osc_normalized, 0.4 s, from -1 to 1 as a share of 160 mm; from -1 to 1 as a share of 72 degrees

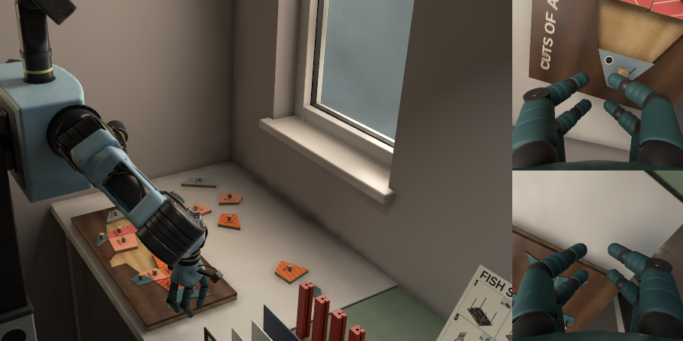R 266 -274 898, 0 0 -100, -87 -49 0, 23, tips 19 -19 131, 19 20 131, -19 20 131, -19 -20 131. L 337 325 890, 0 0 -100, -95 -32 0, 20, tips 19 19 130, 19 -17 130, -19 -16 130, -19 16 130. Base. Camera -293 -1372 1872, 50 74 -44, 84 -55 3

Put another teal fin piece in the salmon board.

[0.002, 0.000, -0.001, 0.000, 0.000, 0.000, 0.60, 0.000, 0.000, 0.000, 0.000, 0.000, 0.000, 0.000, 0.000, 0.000, 0.000, 0.000, 0.000, 0.576, 0.086, -0.004, 0.000, 0.002, 0.356, 0.58, 0.000, 0.000, 0.000, 0.000, 0.000, 0.000, 0.000, 0.000, 0.000, 0.000, 0.000, 0.000, 0.000, 0.000, 0.000]
